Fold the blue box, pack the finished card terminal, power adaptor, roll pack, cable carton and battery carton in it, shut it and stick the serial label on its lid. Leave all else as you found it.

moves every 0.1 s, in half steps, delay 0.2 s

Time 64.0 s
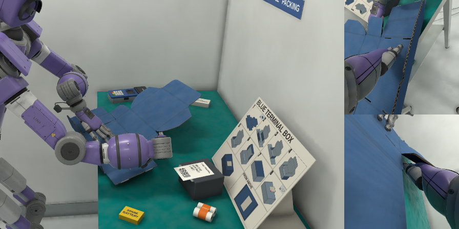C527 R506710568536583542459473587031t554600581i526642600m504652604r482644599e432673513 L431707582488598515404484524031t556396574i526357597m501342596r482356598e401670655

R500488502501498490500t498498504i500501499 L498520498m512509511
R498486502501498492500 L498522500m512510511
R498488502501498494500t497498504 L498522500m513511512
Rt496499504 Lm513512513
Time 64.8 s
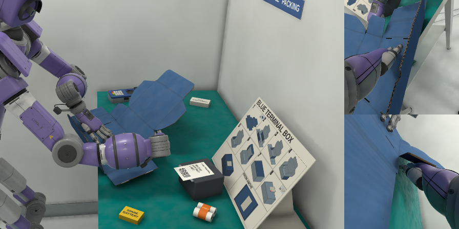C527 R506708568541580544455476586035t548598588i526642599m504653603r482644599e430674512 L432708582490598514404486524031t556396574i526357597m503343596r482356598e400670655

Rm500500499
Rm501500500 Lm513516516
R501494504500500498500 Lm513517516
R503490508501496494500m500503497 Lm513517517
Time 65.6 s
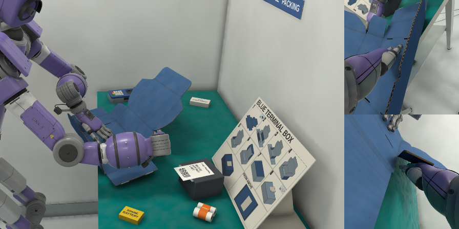C527 R508706570545576547448479583035t548597588i526642600m505654602r483644599e431674513 L432708583490599514404487523030t556396574i526357597m505344599r482356598e400670655

R503486508500490488500 L492522499m512520518
R501486508500490488500 L492522499m512520518
R499486508503492490500 L492522497m511519517
R501484508503492490500
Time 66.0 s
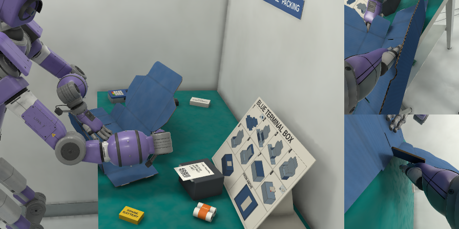C527 R509704572548572551441484579035t548597588i526642599m505653603r482645598e432673514 L432709583490598514404487523030t556396574i526357597m505345601r482356598e400670655

R501484508500492488500 L490524499m511520517
R501486506500494488500
R498488502500494488500 L492520499
R496488501500494488500 L492522499m508518515
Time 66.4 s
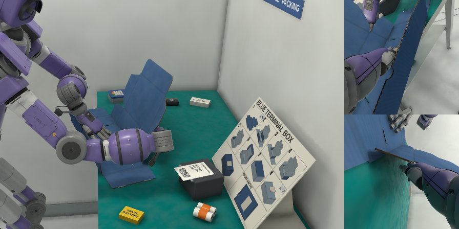C527 R509701573551567555435488575036t548597588i526642599m505653602r482645598e433672514 L432710583489598514404486524029t556396574i526357597m508347603r482356598e399670655

R496488501500492488500 L492522499m507518515
R496488501500492488500
R496488501500494488500 L492522501m506518515
R494488497500494488500
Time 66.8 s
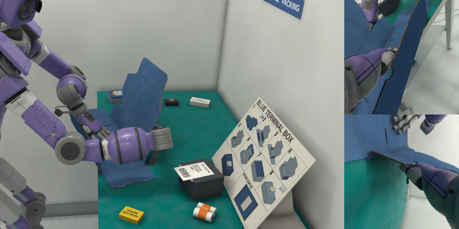C527 R509699574553561558430493571036t548597588i526642599m505654602r482645598e432673513 L432710582490599514404487524029t556396574i526357597m507347603r482356598e399671655

R494488497500492486500 Lm505517515
R494486497500492486500 L492522501
R492488499500494488500 Lm505517515
R492488499500494488500 Lm505517515
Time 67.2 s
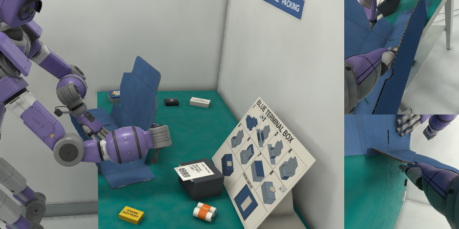C527 R507696574556556561426500567036t548597588i526642599m505654602r482645598e431674512 L432710582490599514404487524029t556396574i526357597m506347602r482356598e399671656

R492486499502492488500
R490486499502492488500 Lm505517515
R492488499501494490500
R496494499
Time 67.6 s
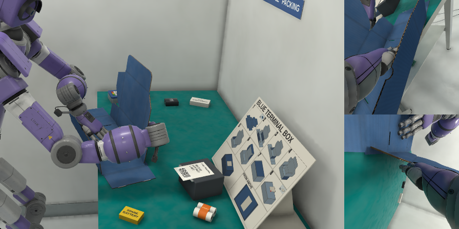C527 R505692574558549565423507563036t548597588i526642599m505654602r482645598e429675511 L432710582490599514404487525029t556396574i526357597m506347602r482356598e399671656

Lt499500500m505516515
hold
hold
Lm504517515
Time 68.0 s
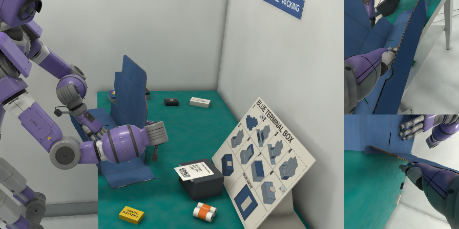C527 R505691574558548566422508562036t548597588i526642599m505654602r482645598e429675510 L432710582490599514404487525029t555396574i526357597m505346602r482356598e399671656

Lt499500500m504516515
R500500498500500500500
R496496499499498494500 Lt501500500m505517515
R492492497499494490500 Lt502501500m505517515
R490490497500492488500
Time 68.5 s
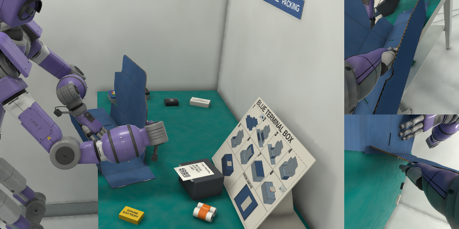C527 R504691574558547566422510562036t548597588i526642599m505654602r482645598e428675510 L432710582490599514404487525029t554396574i526357597m504346602r482356598e399671656

R490490497500492488500
R488490498500494488500 Lt499500500
R486492498500494488500 Lt499499500
R488492498498492488500
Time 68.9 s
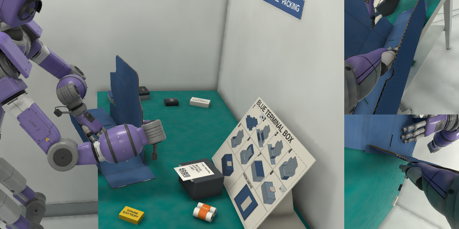C527 R502689574559542569420517557035t548597588i526642599m505654602r482645598e427676508 L432710582490599514404487525030t555397574i526357597m504347602r482356598e399670656

R488492498498492486500 Lt501500500
R487494496500492488500
R485494496500494488500
R485496496500494488500
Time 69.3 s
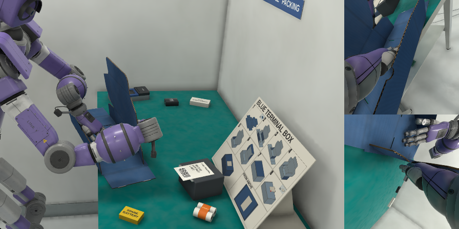C527 R499686574559536572419525553035t548597588i526641600m505654602r482645598e425677506 L432710582490599514404487525029t555396574i526357597m504347602r482356598e399670656

R485498496501492490500
R485498496499492490500
R485500494498492488500
R483502494500494488500
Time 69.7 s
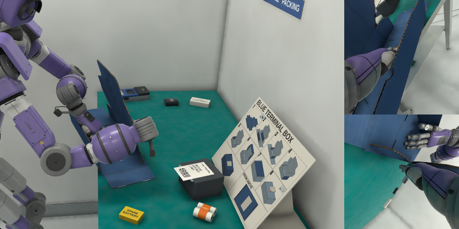C527 R496685573558530576419533549035t548597588i525641601m505654602r482645598e423679504 L432710582491599514404487525029t556396574i526357597m504346602r482356598e399670656

R483502494501494490500 Lt499500500
R485504494499494492500
R487506494499494492500
R487508492499496492500
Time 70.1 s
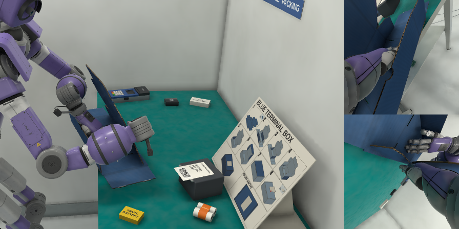C527 R493684573557526578420539546035t548597588i524640601m505654602r482645598e420680502 L432710582491599513404488525029t555396574i526357597m504346601r482356598e399670656

R489508491499496494500
hold
R497504496500498498500 Lt501500500m503516515
R500504498
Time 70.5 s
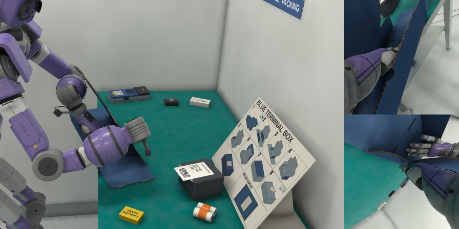C527 R491684572557523579421543544034t548597588i524639602m504653603r482645598e418681501 L432710582490599514404487525029t555396574i526357597m505347602r482356597e399671656

hold
R502504498
R499506494498500502500
R495510491498502502500
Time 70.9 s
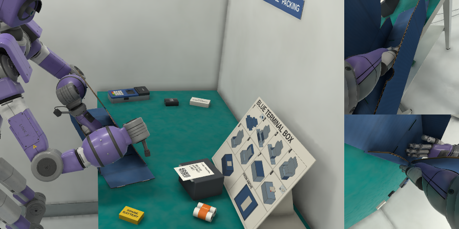C527 R490684572557523579421543544034t548597588i524639602m504653603r482645598e417681501 L432710582490599514404487525029t556396574i526357597m505347602r482356597e399671656

R494512489496502503500
R495512491496502503500
R495512491496502503500m501500500
R493514491496502501500m501501499 Lm503516515
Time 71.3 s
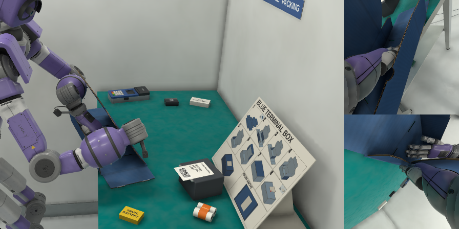C527 R489686570559524577422542546034t548597588i522639603m504653603r482645598e416682500 L432710582490599514404487526029t556396574i526357597m505347602r482356597e399670656

R493514493
R495514495496500499500
R497512496
Rm501500500
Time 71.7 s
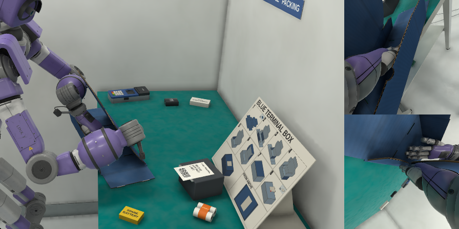C527 R488687569560525576423542547033t548597588i520638603m504653603r482645598e414682499 L432710582490599514404487526029t556396574i526357597m504347602r482356597e399670656

hold
hold
R506502501496500503500m501501499 Lm503516514
R513496504499500506500
R517494506501500506500
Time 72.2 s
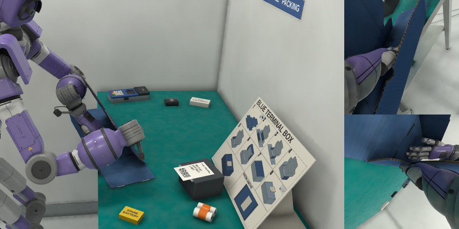C527 R488687569560526576422542547033t548597588i520638603m504653603r482645598e415682499 L432710582490599514404487526029t556396574i526357597m504346602r482356597e399671656

R521496505499500508500
R521500505497502510500 Lm503517515
R523502505498506512500
R523504505498508516500
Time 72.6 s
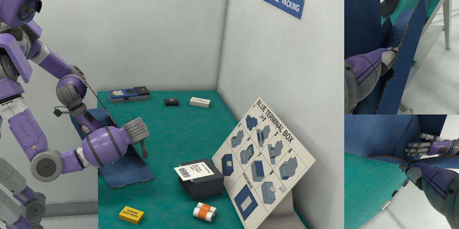C527 R492686571559530575421537548035t548597588i525641601m505654602r482645598e419680501 L432710582490599514404487526029t556396574i526357597m504347602r482356597e399670656

R523506505496508519500 Lm504517515
R525508503494508519500
R529510502494508517500
R531512502496508517500
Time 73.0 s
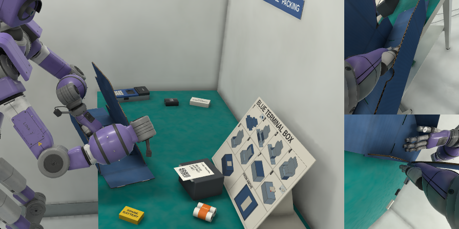C527 R497687572559539571419528552036t548597588i526642599m505654602r482645598e424677504 L432710582490599514404487526029t556396574i526357597m504347602r482356597e399670656

R527512503496506515500 Lm504517516
R525512505496504515500
R525516507496504515500 L495518505
R523518505496506515500 L499500506503500520500m504516515
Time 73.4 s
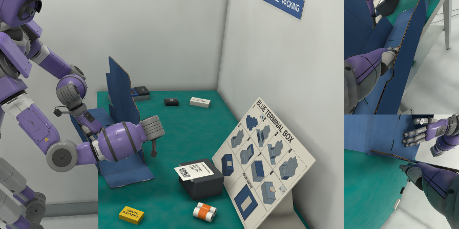C527 R502689572557548567419520555036t548597588i526642599m505654602r482645598e430674508 L432710582490599514404487526029t556396574i526357597m504347602r482356597e399670656

R519518504496506513500 L501482506503498522500
R512512502497504508500 L501474508501498520500m502515513
L501474510500498516500m500514511
L504482512m499508506
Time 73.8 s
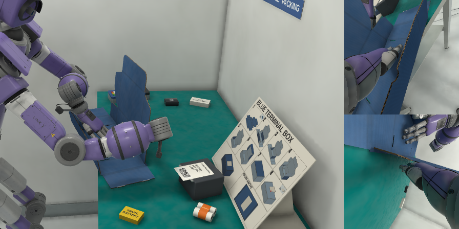C527 R507693573554556563419513558036t548597588i526642599m505654602r482645598e434671511 L432707583485598514405482525026t556396574i526357597m508354610r482356597e401669655

L504494512501498506500m498501501
L502500516m497489491e500488514
L501500520m497487489
L499500524m498488490
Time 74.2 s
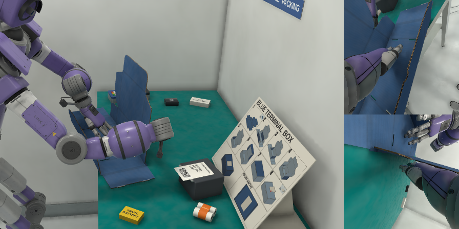C527 R507693573554556563419513558036t548597588i526642599m505654602r482645598e434671511 L433704585479597513406476524021t556396574i526357597m507363617r482356597e402667657

L498500529m499492491
L498502531
L498504533
L497502537
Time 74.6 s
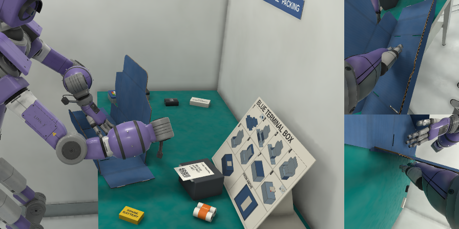C527 R507693573554556563419513558036t548597588i526642599m505654602r482645598e434671511 L432704591479597513406476524028t556396574i526357597m504349604r482356597e399665663

L495500541
L496500543
L494502545
L494502547
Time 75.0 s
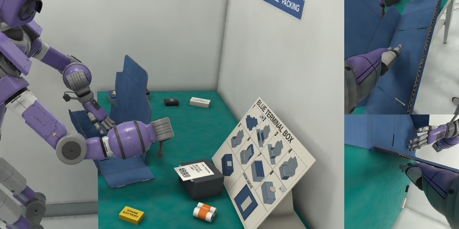C527 R507693573554556563419513558036t548597588i526642599m505654602r482645598e434671511 L432704601479597513406476524029t556396574i526357597m504347602r482356597e392661671

L494500547
L496500529
hold
hold
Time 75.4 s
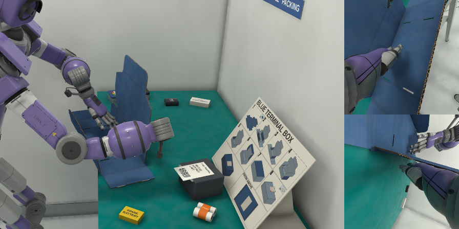C527 R507693573554556563419513558036t548597588i526642599m505654602r482645598e433671511 L430704610479597513406476524029t556396574i526357597m504347602r482356597e386657678

L500500500
hold
R498500500 L502500502
R496500499 L506502503
R495500491500502500500 L509502505500504502500
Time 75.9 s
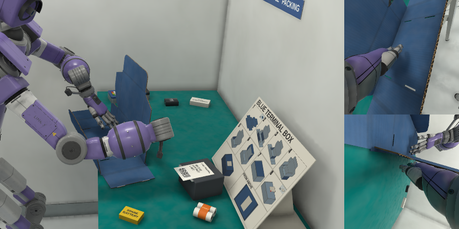C527 R507693573554556563419513558036t548597588i526642599m505654602r482645598e433671511 L431704610479597513406476524029t556396574i526357597m504347602r482356597e385657678

R494500485500506500500 L511500507500506500500
R494500483500508500500 L511498505500506500500
R494500483500508500500 L509500505500508500500
R496502484500508500500 L510500503500508500500r499500500
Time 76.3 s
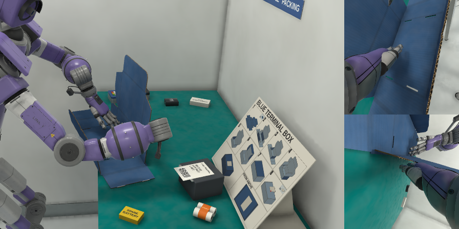C527 R506693571556556561421513560036t548597588i526642599m505654602r482645598e431673508 L432704611479597514407476526029t556396574i526357597m504347602r483356598e386656678

R498502486500506500500 L508500503500508500500
R496502486500506500500 L508500503500508500500r499500500
R496500486500508500500 L506500503500506500500
R494498487500508500500 L506500503500506500500
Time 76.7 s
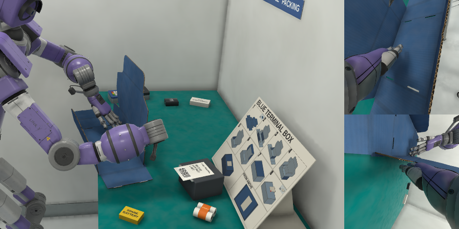C527 R505694567559556558425513564036t548597588i526642599m505654602r482645598e428675505 L434704612480597516409475532029t556396574i526357597m504347602r483356598e386655679

R494500487500506500500 L507500505500506500500
R492500487500506500500 L507500505500508500500r499499499
R492502487500508500500 L506500503498508500500
R494500487500508500500 L506500503500506500500
